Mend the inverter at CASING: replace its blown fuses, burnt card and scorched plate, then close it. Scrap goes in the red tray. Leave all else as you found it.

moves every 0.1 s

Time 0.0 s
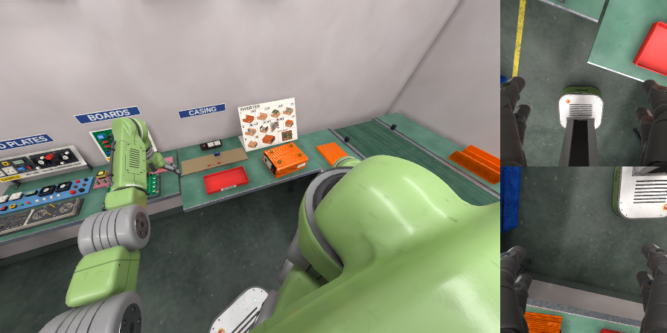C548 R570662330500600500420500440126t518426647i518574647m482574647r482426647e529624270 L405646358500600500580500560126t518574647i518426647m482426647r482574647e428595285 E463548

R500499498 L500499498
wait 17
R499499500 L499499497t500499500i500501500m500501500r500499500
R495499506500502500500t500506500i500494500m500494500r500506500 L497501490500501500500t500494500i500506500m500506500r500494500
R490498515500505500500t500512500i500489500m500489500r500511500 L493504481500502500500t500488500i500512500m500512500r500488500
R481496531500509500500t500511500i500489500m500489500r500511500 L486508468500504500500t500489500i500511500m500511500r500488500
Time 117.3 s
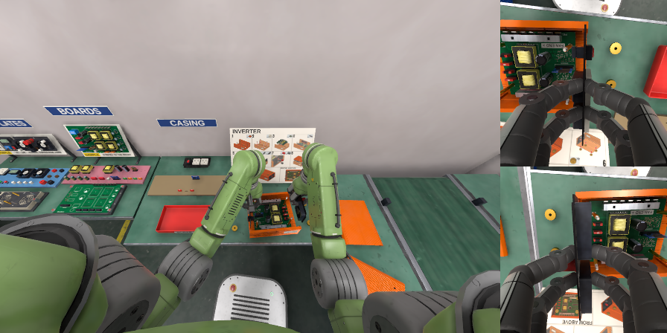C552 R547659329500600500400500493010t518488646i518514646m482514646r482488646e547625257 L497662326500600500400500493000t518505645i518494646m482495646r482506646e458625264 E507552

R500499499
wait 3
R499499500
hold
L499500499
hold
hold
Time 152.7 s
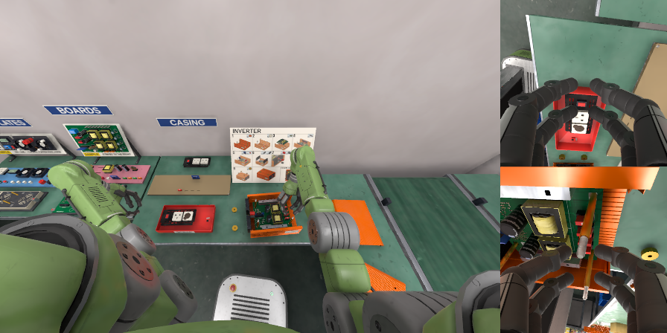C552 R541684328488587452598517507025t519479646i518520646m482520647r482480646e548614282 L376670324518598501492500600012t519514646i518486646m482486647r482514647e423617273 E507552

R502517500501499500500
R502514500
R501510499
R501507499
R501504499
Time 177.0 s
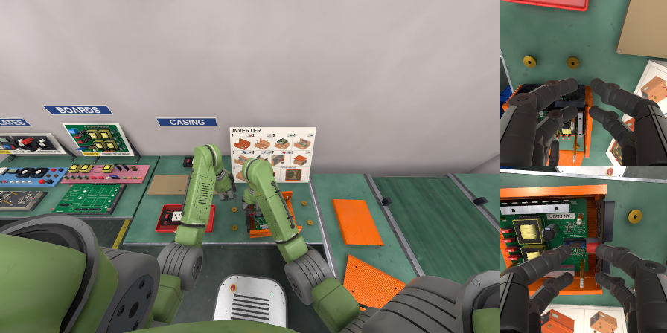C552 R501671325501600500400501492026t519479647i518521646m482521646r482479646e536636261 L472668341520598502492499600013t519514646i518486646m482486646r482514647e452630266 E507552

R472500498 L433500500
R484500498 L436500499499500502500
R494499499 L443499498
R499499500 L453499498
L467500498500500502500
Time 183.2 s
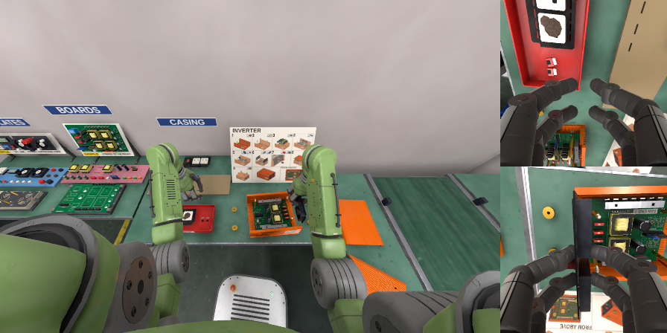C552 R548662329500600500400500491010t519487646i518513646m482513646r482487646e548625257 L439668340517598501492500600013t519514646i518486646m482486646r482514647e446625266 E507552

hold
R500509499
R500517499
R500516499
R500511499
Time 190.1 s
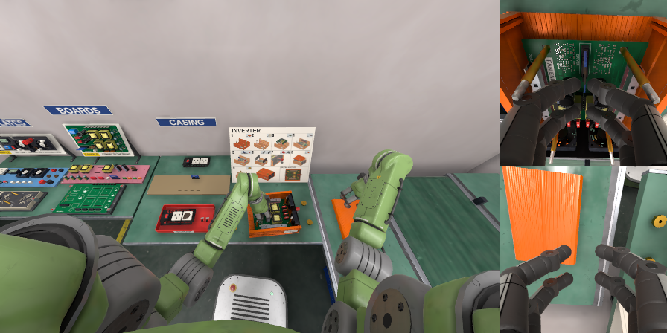C552 R605668330500600500400500491026t519479646i518521646m482521646r482479646e565625267 L514686327530595503491500600006t518511646i518489647m482488647r482511647e455642261 E507552

Lt500496500i500505500m500505500r500495500
hold
Lt500496500i500506500m500505500r500495500
Lt501500500i500502499m500501499r500499499
Lt500485492i500524486m500522487r500477487
Lt500470480i500542467m500540469r500459468
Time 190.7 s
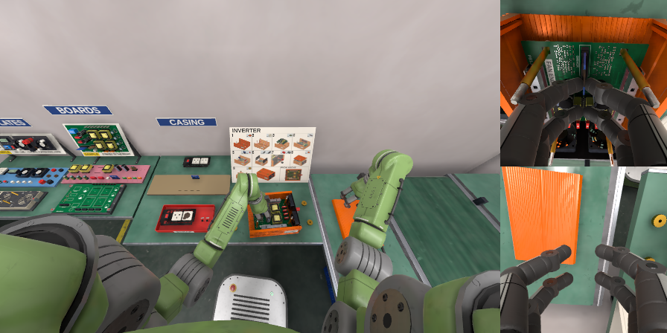C552 R605668330500600500400500491026t519479646i518521646m482521646r482479646e565625266 L514686327530595503491500600000t519507646i518494646m482494645r482506646e456643260 E507552

Lt500462468i500550450m500549452r500451451
Lt500465472i500547455m500546457r500454456
Lt500470478i500543464m500541466r500459465
Lt500472481i500541468m500539470r500461469
Lt500477486i500535476m500533478r500467477
Lt500483491i500528483m500525485r500474484
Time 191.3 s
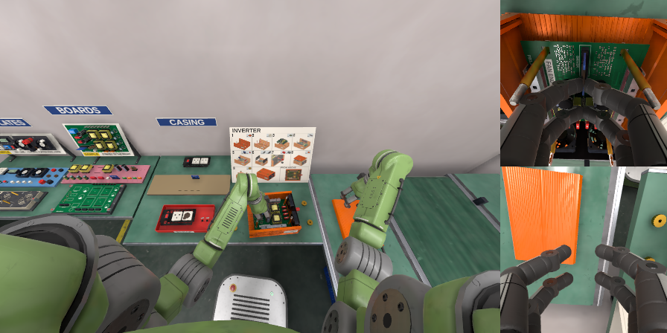C552 R605668330500600500400500491026t519479646i518521646m482521646r482479646e566625266 L513686327531595503491500600000t518505645i518494646m482495645r482504645e456643260 E507552

L500499499500500503500
L501500499499500510500t500482490m500526484
L502500500499500514500
L502499500499500515500
L501498499499500514500
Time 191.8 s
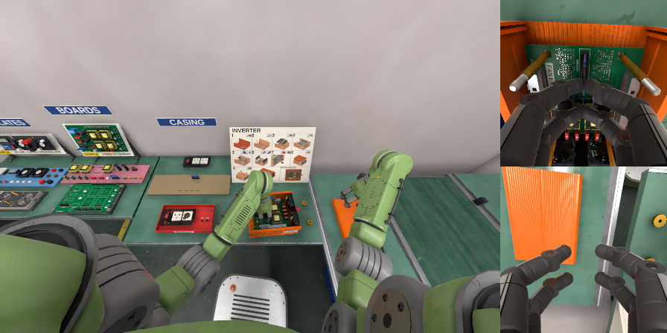C552 R605668330500600500400500491026t519479646i518521646m482521646r482479646e565625266 L514686327511599501490500600000t518506646i518494646m482495645r482504645e461640265 E507552

L501497499499500512500t500479488i500530481m500529482r500471482
L501497499499500512500t500475484i500535475m500534476r500466476
Re498489497 L501497499499500512500t500472481i500540469m500538471r500462470
Re498489497 L500497499499500510500
Lt500477486i500534477m500532479r500468478
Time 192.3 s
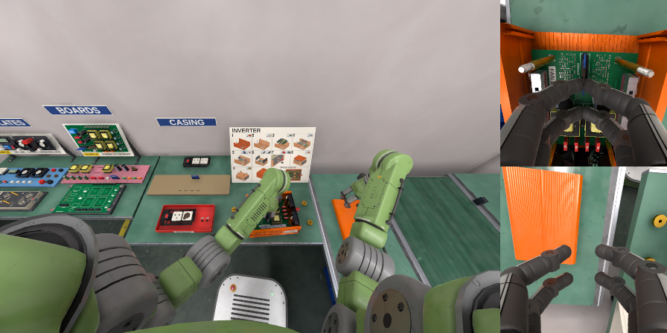C552 R605668330500600500400500491026t519479646i518521646m482521646r482479646e565623266 L514685327491600499491500600000t518505645i518494646m482495645r482504645e468635270 E507552

Lt500482490i500528483m500526484r500474484
hold
hold
L499486499500500499500
R499499499 L499470499500500497500
L499458499501500493500t500480488i500530480m500529482r500471481
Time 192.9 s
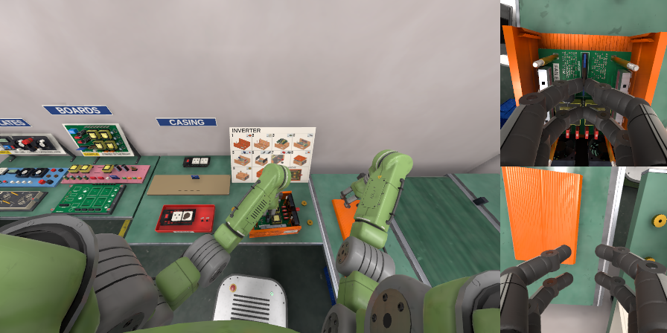C552 R605668330500600500400500491026t519479646i518521646m482521646r482479646e565622266 L514677326495600500490500600000t518506646i518494646m482495645r482505645e468632270 E507552

L497454501501500490500t500476485i500535475m500534477r500466476
L491461507501500488500t500472481i500540469m500538471r500462470
L483474515501499488500t500469477i500544463m500542465r500458464
L473489523501499488500t500466474i500547457m500545459r500455458e485501502
L463500527501500488500t500471479i500542465m500540467r500459466
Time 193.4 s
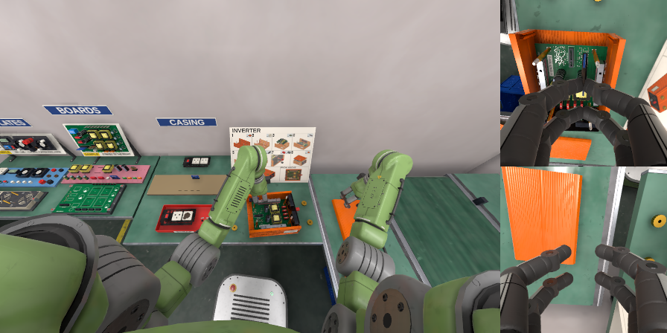C552 R605668330500600500400500491026t519479646i518521646m482521646r482479646e565623266 L506663335517599502490500599000t518505645i518494646m482495645r482504645e462629270 E507552

L453504524501500487500t500476485i500536474m500534476r500466475
L445507518502500487500t500482490i500529482m500527484r500473483
L439510510502500488500t500483490i500528483m500525484r500474484
L434512501502499489500t500482490m500526484
L431515491502499488500t500478487i500533478m500531479r500469479
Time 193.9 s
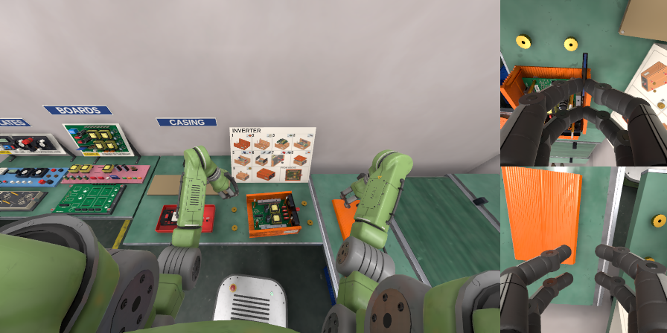C552 R605668330500600500400500491026t519479646i518521646m482521646r482479646e565623266 L475668341540591505489500599000t518506645i518494646m482495645r482505645e450634266 E507552

L432517482501500488500t500474483i500538472m500536473r500464473
L436518474501500489500t500470479i500542466m500540467r500460467
L445520471501500489500t500467476i500545460m500543462r500456461
L462523476501500493500t500465472i500548454m500546456r500453455
L479526485500500497500t500464470i500549451m500547453r500452452
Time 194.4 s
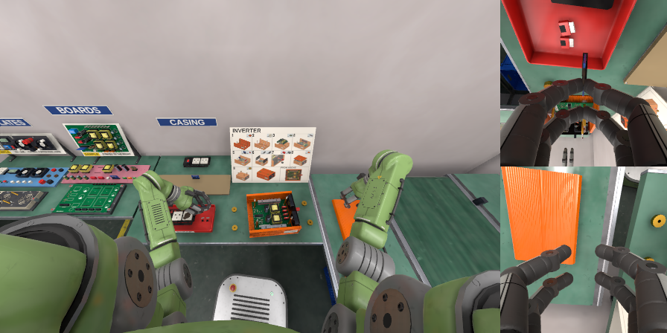C552 R605668330500600500400500491026t519479646i518521646m482521646r482479646e566623266 L448678329557582507489499599000t518505645i518494646m482495645r482504645e446636257 E507552

L492526493
L498523498t500466474i500548455m500546457r500454456
L500516499t500471479i500543464m500541466r500459465
L500509499t500479488i500533479m500531480r500469479
L500503499t500492496i500513494m500512494r500488494
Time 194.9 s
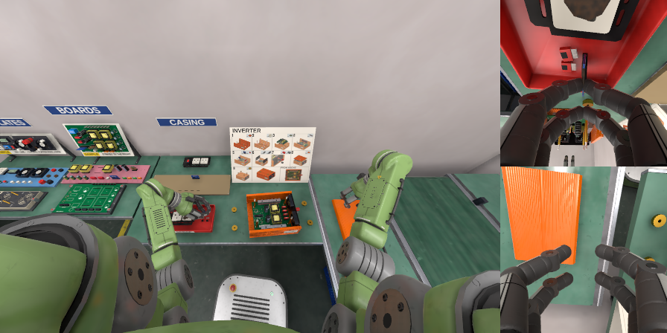C552 R605668330500600500400500491026t519479646i518521646m482521646r482479646e565623266 L446687329557582507489500599000t518505645i518494646m482495645r482504645e446638256 E507552

Lt500501500i500501500m500501500r500499500
Li500499500m500499500r500501500
Lt500501499i500499499m500499499r500501499
Lt500501499i500498499m500499499r500501499
Lt500506500i500494500m500495500r500506500
